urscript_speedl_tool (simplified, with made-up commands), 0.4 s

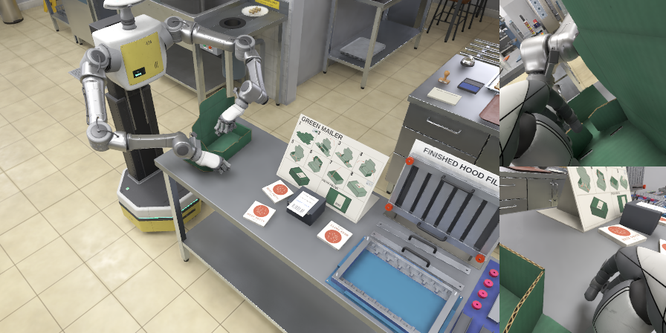R -141 1235 1319, 25 90 36, 92 -9 -39, 28, tips 15 20 122, 16 82 123, 7 47 80, -11 43 71. L -123 1138 1465, -16 99 -3, 71 14 69, 35, tips 14 -16 127, 17 -88 130, 6 -47 89, -11 -42 75. Base. Camera 1245, 0 68 73, 100 1 0

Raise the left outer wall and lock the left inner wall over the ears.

right: speedl(in_tool([0.000, 0.000, 0.000, 0.00, 0.00, 0.00]), a=5)
right: rq_move(168)
right: set_thumb([0.000, 0.000, 0.000])
right: set_index([0.000, 0.000, 0.000])
right: set_middle([0.000, 0.000, 0.000])
right: set_ring([0.000, 0.000, 0.000])
left: speedl(in_tool([0.000, 0.000, 0.000, 0.00, 0.00, 0.00]), a=5)
left: rq_move(2)
left: set_thumb([-0.007, 0.046, 0.005])
left: set_index([0.017, -0.039, 0.002])
left: set_middle([0.004, -0.137, 0.072])
left: set_ring([-0.001, -0.175, 0.109])
set_base([0.000, 0.000, 0.000])
